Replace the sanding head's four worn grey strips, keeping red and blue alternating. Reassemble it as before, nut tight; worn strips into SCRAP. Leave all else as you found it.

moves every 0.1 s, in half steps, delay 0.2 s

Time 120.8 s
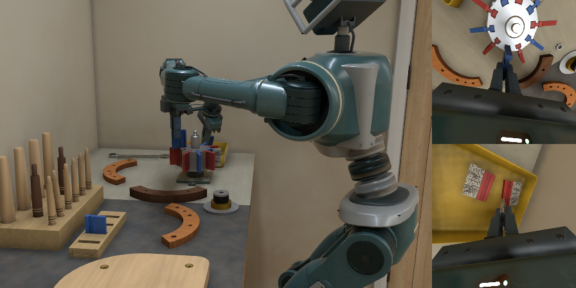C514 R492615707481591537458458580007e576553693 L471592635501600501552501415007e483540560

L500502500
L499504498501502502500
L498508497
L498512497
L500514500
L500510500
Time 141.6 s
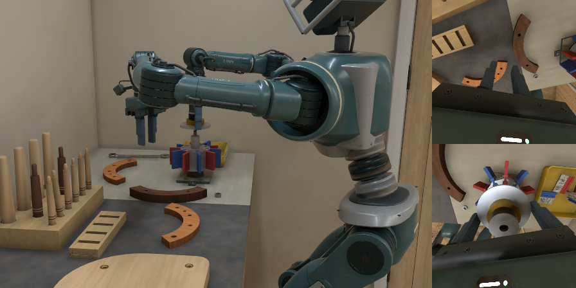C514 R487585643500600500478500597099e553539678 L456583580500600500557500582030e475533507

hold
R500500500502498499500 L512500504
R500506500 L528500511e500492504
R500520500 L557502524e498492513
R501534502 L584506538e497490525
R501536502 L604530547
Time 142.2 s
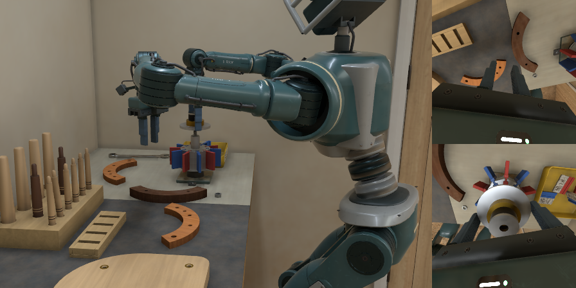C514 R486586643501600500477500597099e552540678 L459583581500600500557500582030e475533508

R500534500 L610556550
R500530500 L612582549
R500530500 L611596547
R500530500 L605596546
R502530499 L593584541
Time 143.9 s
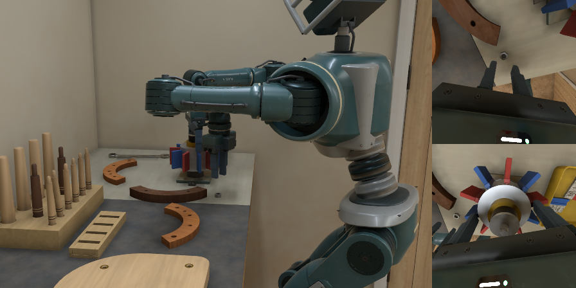C514 R487602643501600500477500597110e553548678 L506613602500600500557500582030e474544535

R518428526
R534450552
R553474578
R564492592
R568510599
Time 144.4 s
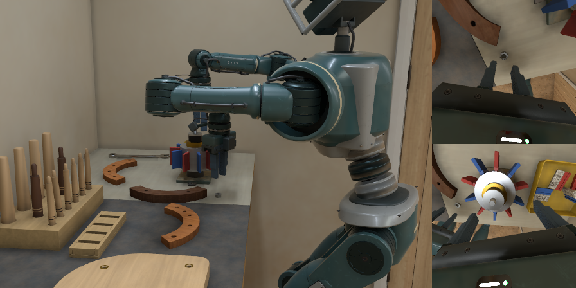C514 R492586650500600500477500597110e557541682 L506613602500600500557500582030e474544535

R569526601
R565554598
R560574590
R545568566
R527546540
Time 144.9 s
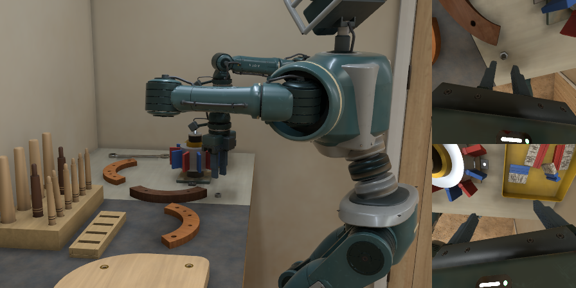C514 R509594676500600500477500597110e579544695 L506613602500600500557500582030e474544535

R512522516
hold
hold
hold
L498508501
L498518501
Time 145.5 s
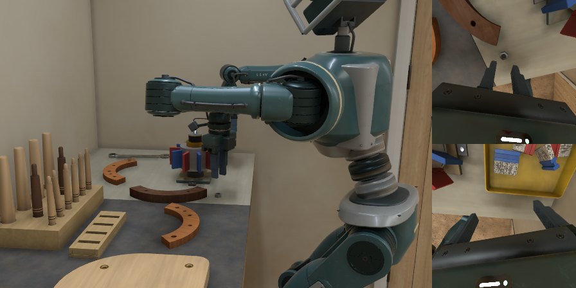C514 R515602684501600500477500597110e588548698 L506613602500600500557500582030e474544535

L498538501
L500556500
L500562500
L500554500
L500536500
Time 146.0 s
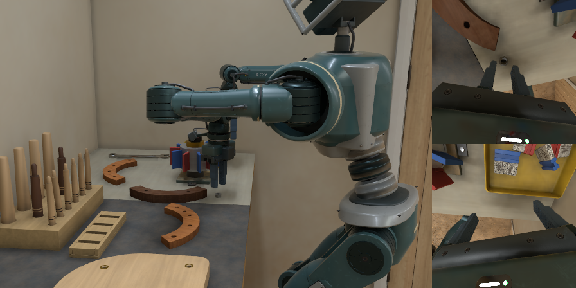C514 R515602684501600500477500597110e588548698 L506622602500600499557501582030e474548536

L500516500503500501470
hold
hold
hold
hold
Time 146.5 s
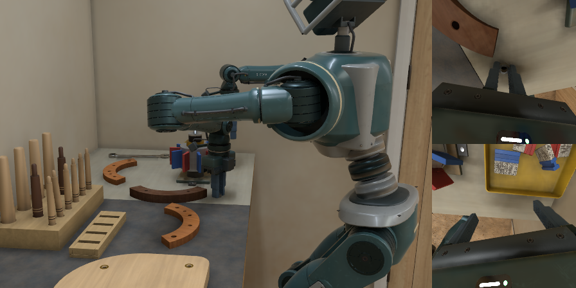C514 R515602684501600500477500597110e588548698 L506629602500600501557500582019e475553536

hold
L500498500
L500490500
L499476503
L495448508500492500500e499466506
Re503494501 L491422520500478500500
L480404543500446500500
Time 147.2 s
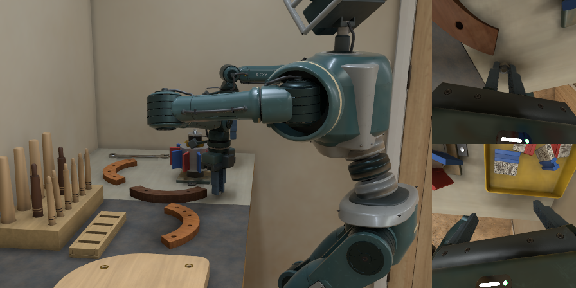C514 R515602684501600500477500597110e588548698 L505625602499600501557500582018e475552536

L468400567499416498500
L461400582499398498500
L458398589500390500500
R500500500 L458406589499386503500
L457418590501386502500e535454572
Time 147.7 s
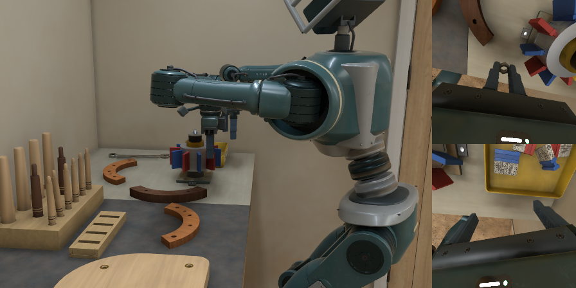C514 R515602684501600500477500597110e588547698 L498599617501600500494500600018e476540544

L458446589501390502500e541468574
L460474583501396502500e543486574
L470494563500422500500
L481500538501452502500
L489502516501478502500
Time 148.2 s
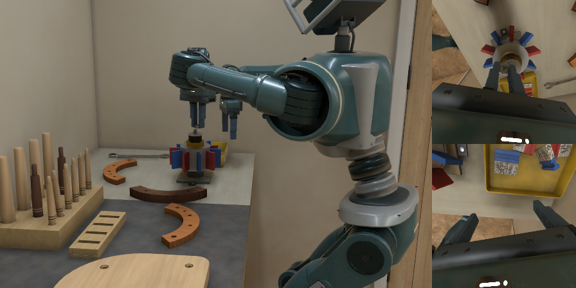C514 R515602684501600500477500597110e588548698 L488584640501600499413501550018e486531564

hold
hold
L500502500500500500500
hold
L501506502
L500510504
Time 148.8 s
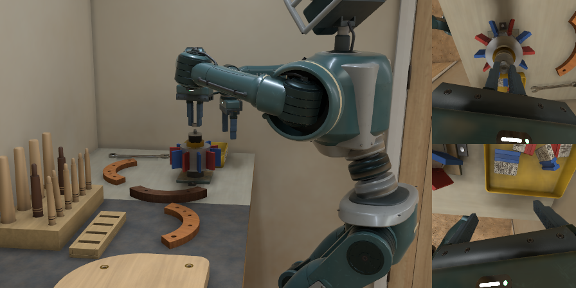C514 R515602684501600500477500597110e588548698 L486584644501600500407501537018e489531569

L500514504499500503500
L501518502
L500518500
L500516500502506499500
L498510501501536497500
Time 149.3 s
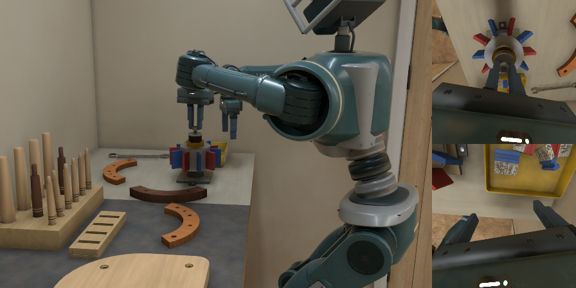C514 R515602684501600500477500597110e588548698 L486587644499600499407500537018e489533569

L498502501500572500500
L498502501500600500500e499504498
L498502501499616498500
L498502501500622500500e499502498
L498502501500622500500
